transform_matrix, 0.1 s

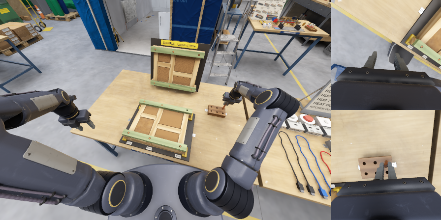R 620 -474 100, 24 -6 -97, -26 -97 0, 11. L 341 421 232, 0 0 -100, 20 -98 0, 51. Base. Head 0 53. Camera 48 -1 773, 61 0 -80, 0 -100 0
right matrix: 0.936 -0.257 0.240 0.620 -0.249 -0.966 -0.065 -0.474 0.249 0.001 -0.969 0.100; gripper: 0.011
left matrix: 0.980 0.201 -0.002 0.341 0.201 -0.980 -0.001 0.421 -0.002 0.001 -1.000 0.232; gripper: 0.051
base: 0.000 0.000 0.000
head: 0.000 0.918

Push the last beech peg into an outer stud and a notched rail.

right matrix: 0.936 -0.257 0.240 0.619 -0.249 -0.966 -0.065 -0.468 0.249 0.001 -0.969 0.126; gripper: 0.006
left matrix: 0.980 0.201 -0.002 0.341 0.201 -0.980 -0.002 0.421 -0.002 0.002 -1.000 0.232
